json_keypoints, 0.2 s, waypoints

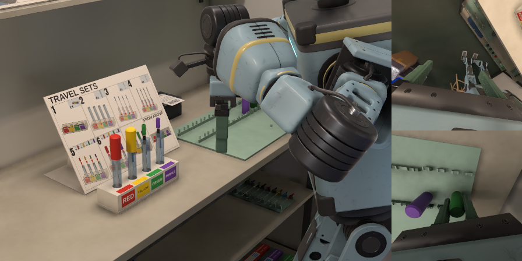R 157 -800 42, 0 1 -100, -24 -97 -1, 29. L 280 324 381, 0 0 -100, 0 -100 0, 110. Base. Camera 280 1299 807, 5 -92 -40, -100 -5 1
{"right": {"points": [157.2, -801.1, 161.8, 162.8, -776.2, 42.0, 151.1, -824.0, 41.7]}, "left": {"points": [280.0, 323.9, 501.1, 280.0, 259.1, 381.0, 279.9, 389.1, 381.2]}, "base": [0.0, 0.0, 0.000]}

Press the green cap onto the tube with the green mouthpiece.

{"right": {"points": [157.2, -801.1, 162.1, 159.4, -790.4, 42.2, 154.6, -809.8, 42.1]}, "left": {"points": [279.9, 323.8, 501.1, 279.9, 259.0, 381.0, 279.9, 389.0, 381.2]}}
